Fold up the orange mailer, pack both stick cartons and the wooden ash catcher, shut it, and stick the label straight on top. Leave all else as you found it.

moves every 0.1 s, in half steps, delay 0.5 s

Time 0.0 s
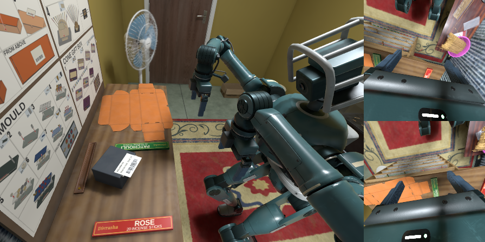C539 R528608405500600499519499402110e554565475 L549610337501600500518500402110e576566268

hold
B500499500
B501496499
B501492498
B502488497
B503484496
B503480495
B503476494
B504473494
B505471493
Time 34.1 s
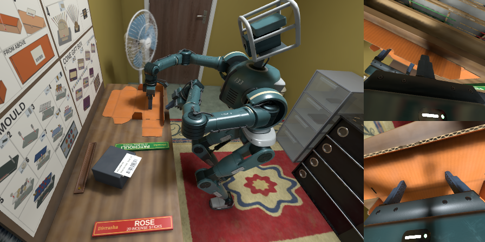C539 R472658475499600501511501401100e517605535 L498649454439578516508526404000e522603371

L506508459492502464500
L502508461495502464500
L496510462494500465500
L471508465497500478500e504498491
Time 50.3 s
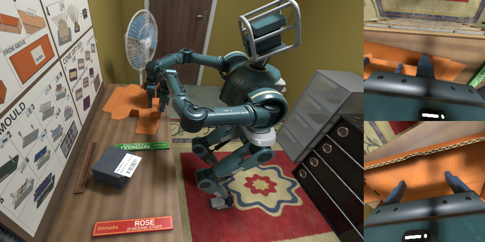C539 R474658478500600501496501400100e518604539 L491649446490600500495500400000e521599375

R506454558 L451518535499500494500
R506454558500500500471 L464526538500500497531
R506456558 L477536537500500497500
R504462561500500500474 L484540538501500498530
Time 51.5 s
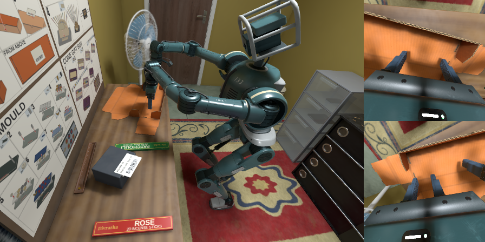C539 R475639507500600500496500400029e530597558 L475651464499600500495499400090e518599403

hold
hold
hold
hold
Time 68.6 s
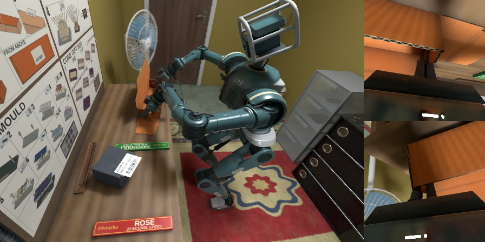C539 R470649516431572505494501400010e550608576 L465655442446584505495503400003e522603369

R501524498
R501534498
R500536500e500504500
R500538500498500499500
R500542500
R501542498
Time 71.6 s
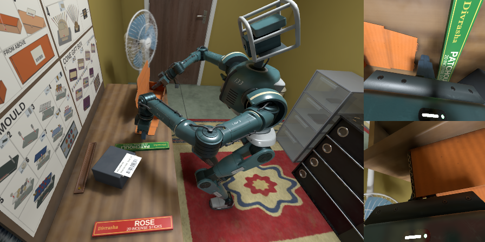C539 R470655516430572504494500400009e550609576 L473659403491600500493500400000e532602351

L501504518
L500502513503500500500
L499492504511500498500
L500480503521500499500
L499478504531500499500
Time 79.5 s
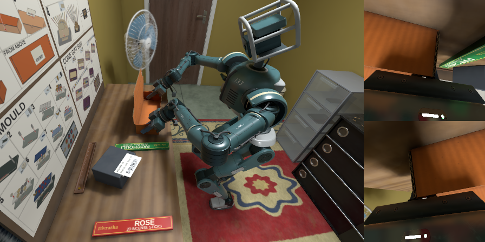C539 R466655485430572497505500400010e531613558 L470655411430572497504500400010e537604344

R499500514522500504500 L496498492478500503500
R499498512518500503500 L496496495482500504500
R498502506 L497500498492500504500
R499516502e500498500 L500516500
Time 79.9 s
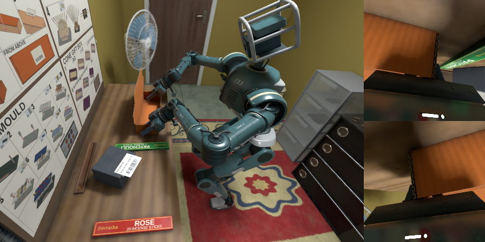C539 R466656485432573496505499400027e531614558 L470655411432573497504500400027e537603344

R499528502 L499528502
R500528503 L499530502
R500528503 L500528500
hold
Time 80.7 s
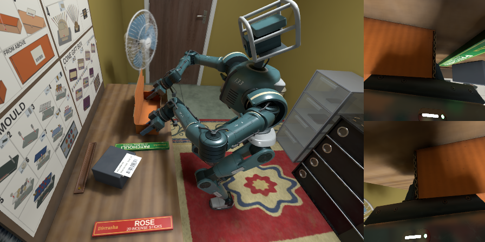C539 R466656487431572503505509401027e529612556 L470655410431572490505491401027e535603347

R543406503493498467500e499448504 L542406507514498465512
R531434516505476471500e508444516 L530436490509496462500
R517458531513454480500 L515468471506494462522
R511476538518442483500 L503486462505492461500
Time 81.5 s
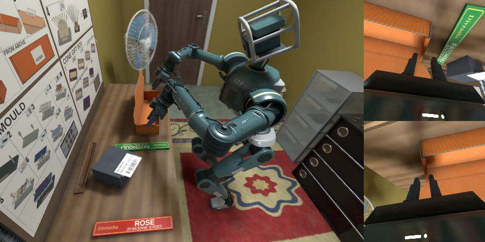C539 R474638488453588495516503401024e530602559 L478639409456590497506500400040e537593344

R508476539518440486500 L503518457503494470500
R507478538519440485500 L504552452502496481500
R508478536519440485500 L501576453e517526478
R508478536518440486500 L501558468e513516483
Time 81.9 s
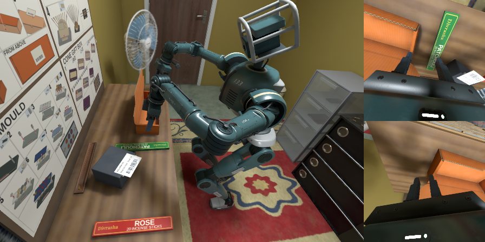C539 R476633496467594488557509418024e535599564 L478636401482598499512501401064e537591345

R508478539518440486500 L501520488e506508492
R510478540518440486500 Le501502498
R508482536517444488500e499470494
R504488521510464493500e501470496
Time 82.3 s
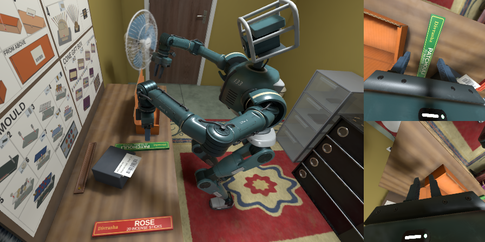C539 R478628504484598489587509452024e536597565 L479643392500600500516500401070e536594345

R501494508 L500500500
hold
hold
hold
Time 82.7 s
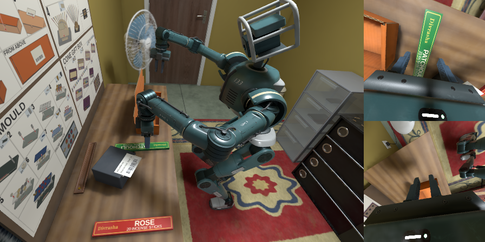C539 R480623512498600496600502494024e534593563 L479648389500600500516500401070e538596343

hold
R501500498
R503500500 L502500501
hold
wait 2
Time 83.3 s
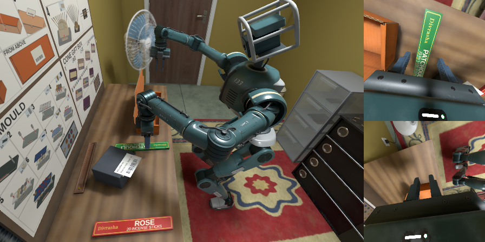C539 R480622514500600499600500505024e535590562 L479648389500600500516500401070e538596343

L500516500
L500530500
L500538500
L500538500
L499538502
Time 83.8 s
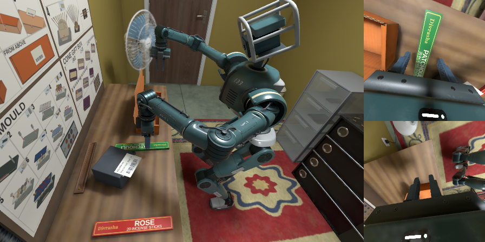C539 R481622514500600499600500505024e535590563 L479648389500600500516500401070e538596343

L499536502
L500522500
hold
L500504500
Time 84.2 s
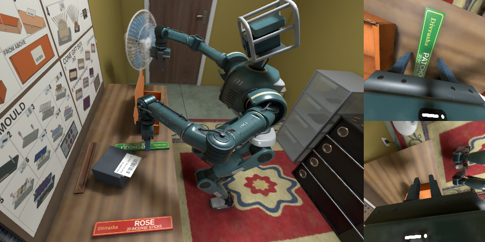C539 R481622514500600499600500505024e535590563 L479654389500600500516500401070e538598343

L500504500500502500495
hold
L500504500500500500495
hold
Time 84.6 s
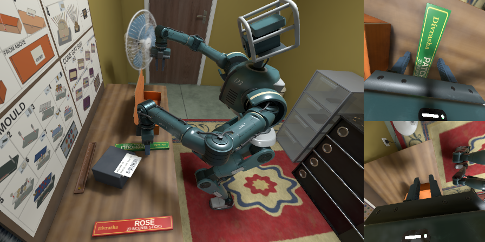C539 R481622514500600499600500505024e535590563 L479659389500600500516500401070e538601343

L500504500500500500495
hold
L500504500500500500495
hold
L501504498500500500495
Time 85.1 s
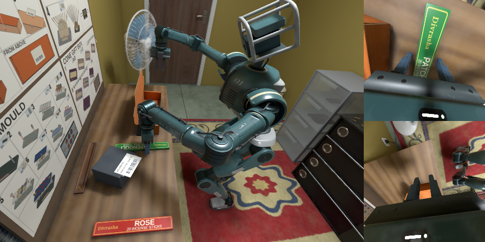C539 R481622514500600499600500505024e535590563 L479659389500600500516500401061e538601343

hold
L500504500500500500495
hold
L500504500500500500495
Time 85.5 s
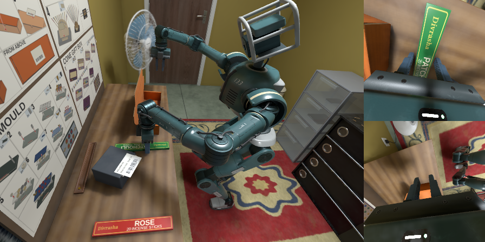C539 R481622514500600499600500505024e535590563 L479659390500600500516500401052e538601343

hold
L500504500500500500495
hold
L501504498500500500495
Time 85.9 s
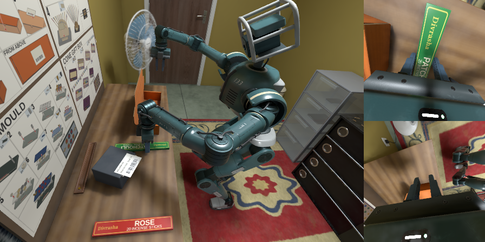C539 R481622514500600499600500505024e535590563 L479659389500600500516500401043e538601343

hold
L501504498500500500504
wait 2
L501468498
L502436497500502500500
L512428491500512500500
L523446483498524499500e522472481
L531464473497534500500
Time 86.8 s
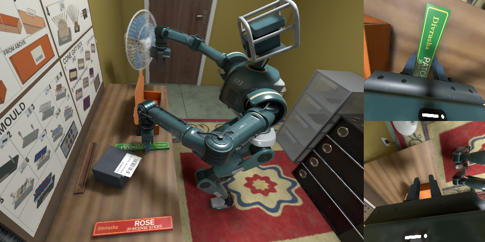C539 R481622514500600499600500505024e535590563 L479659389500600500516500401039e538601343

L533472470497538500500
L534474468499538502500
L536476469499538502500
L535478471497538500500
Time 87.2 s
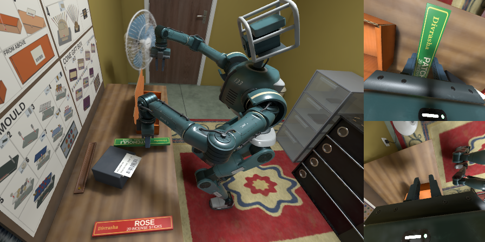C539 R481622514500600499600500505024e535590563 L480649389500600500512500401039e539598342

R500500500 L533478473497538500500
L530480477497538500500
L526482482497538500500
L522484491497538500500
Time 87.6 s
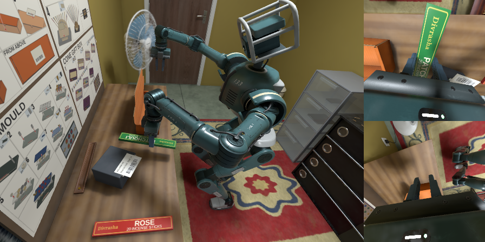C539 R481622514500600499600500505024e535590562 L487643382498600499486498401039e546595336

L517486501497538500500
L510490520499538502500e499490502
L500492543499538502500
L485496569497536500500
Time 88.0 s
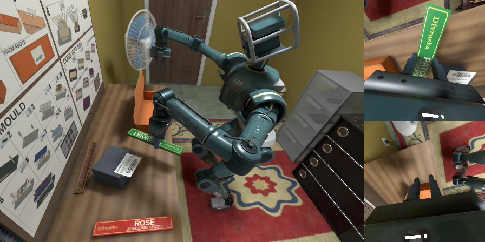C539 R481622514500600499600500505024e535590562 L494638377497600498459497409039e553594331

L472504589498534499500
L465508599500534500500
L465508599499532502500
L465508599499532502500e436494567
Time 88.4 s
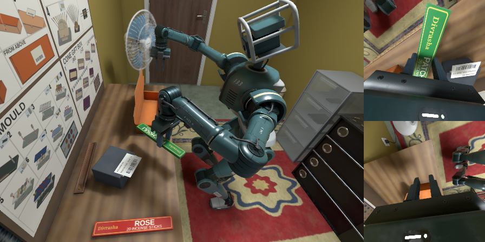C539 R481622514500600499600500505024e535590562 L497635377496600498435495424039e555593329

L465508602500532503500e440492572
L465508599500532503500e447496573
L465510599499532502500e451500578
L465510599499532502500e453502585
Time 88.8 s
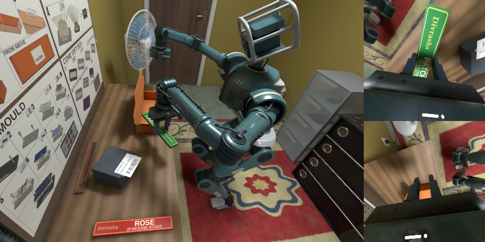C539 R481622514500600499600500505024e535590563 L493635394495600498418495443039e543592338

L466508600499532502500e459498590
L466508600499532502500
L467506593499530504500
L478504559500520503500
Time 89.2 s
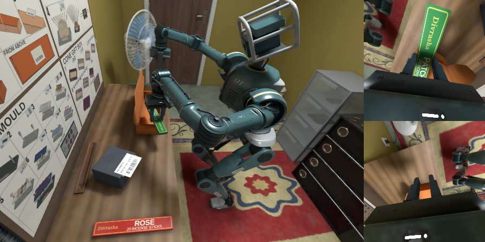C539 R481622514500600499600500505024e535590563 L486637415494600498407494464039e531591354

L493502520
hold
hold
hold
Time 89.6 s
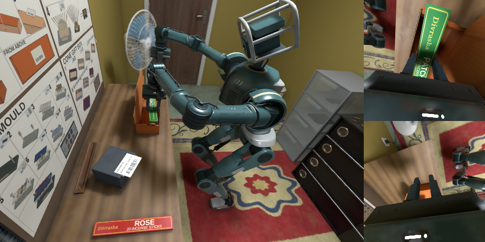C539 R481622514500600499600500505024e535590562 L479639436493600499401493487039e522591373

hold
L498530499
L498558499
L498572499
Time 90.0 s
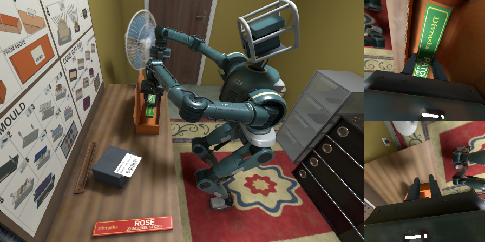C539 R481622514500600499600500505024e535590562 L476640444492600500400492496039e520591380

L499564502
L499554502e499518502
L500540500e498514499
L500520500
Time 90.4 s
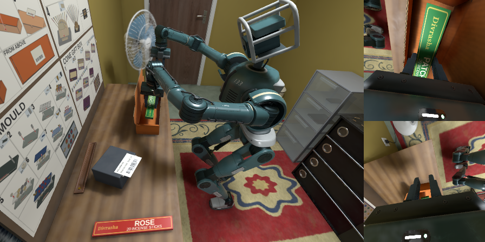C539 R481622514500600499600500505024e535590562 L476644444492600499400492496039e520593380

L500508500500500500510
R500504500501500498500 L500504500497500500509
L501504498
hold
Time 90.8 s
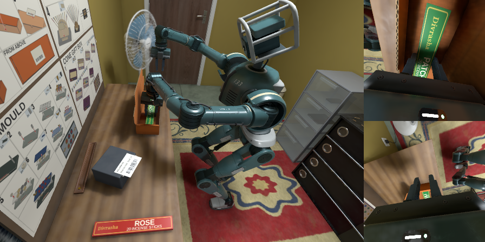C539 R481622514500600499600500505024e535590562 L476657444492600499400492496039e519599380

L503498500
R500500500 L502460501
L501416498
L504396485
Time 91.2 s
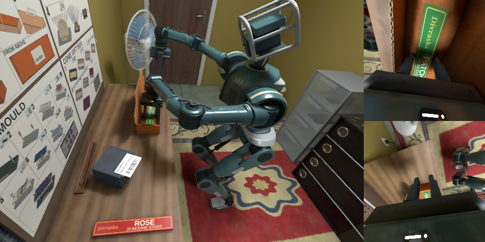C539 R481622514501600500600499505024e535589563 L476658444492600499400492495047e519600380

L508408466e513454470
L514442435e521468443
L519476409e531488416
L521496393501500498500e538504404
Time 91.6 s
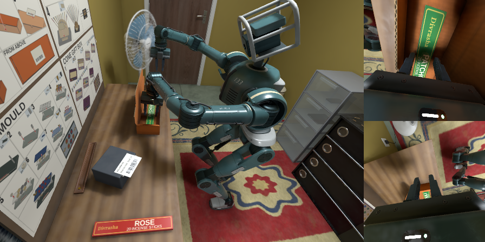C539 R481622514501600500600499505024e534589562 L476652444492600499400492496048e519599380

L522498389e544506406
L524498390e551506410
L524498393e555506418
L524496390e558506424
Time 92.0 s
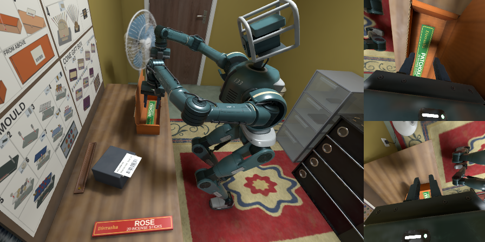C539 R481622514501600500600499505024e534590562 L478636434492600499400492496048e522590374

L524496390e562506429
L522498391e565506434
L522498391
L521500390
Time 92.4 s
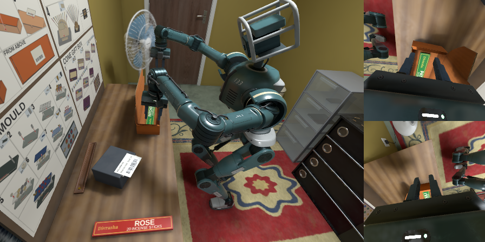C539 R481622514501600500600499505024e534590562 L483636411492600500400492496048e531591354

L517500392
L510504407500490500500
L504504422500478500503
L500506437500470500500
